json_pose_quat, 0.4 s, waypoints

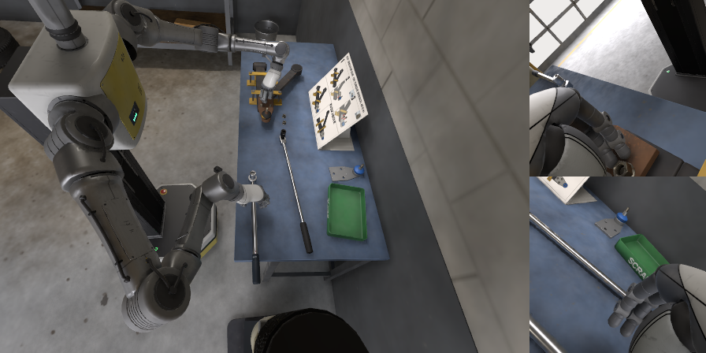R 486 -226 146, 0 0 -100, 99 17 0, 43, tips 14 21 134, 25 81 135, 7 80 136, -11 81 131. L 595 384 99, 0 0 -100, 49 87 0, 23, tips 15 -31 135, 25 -70 136, 7 -70 136, -11 -44 71. Base. Camera 442 -614 1025, 10 49 -87, 99 -8 7
{"right": {"position": [0.486, -0.226, 0.146], "rotation": [0.000, 0.644, 0.765, 0.000], "gripper": 0.043, "thumb": [0.014, 0.021, 0.134], "index": [0.025, 0.081, 0.135], "middle": [0.007, 0.080, 0.136], "ring": [-0.011, 0.081, 0.131]}, "left": {"position": [0.595, 0.384, 0.099], "rotation": [0.000, 0.255, 0.967, -0.002], "gripper": 0.023, "thumb": [0.015, -0.031, 0.135], "index": [0.025, -0.070, 0.136], "middle": [0.007, -0.070, 0.136], "ring": [-0.011, -0.044, 0.071]}, "base": [0.000, 0.000, 0.000]}

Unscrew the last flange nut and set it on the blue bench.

{"right": {"position": [0.486, -0.227, 0.145], "rotation": [0.000, 0.644, 0.765, 0.001], "thumb": [0.014, 0.020, 0.135]}, "left": {"position": [0.596, 0.383, 0.099], "rotation": [-0.001, 0.250, 0.968, -0.002], "gripper": 0.000, "thumb": [0.016, -0.037, 0.135], "index": [0.025, -0.063, 0.136], "middle": [0.007, -0.062, 0.136], "ring": [-0.011, -0.044, 0.072]}}
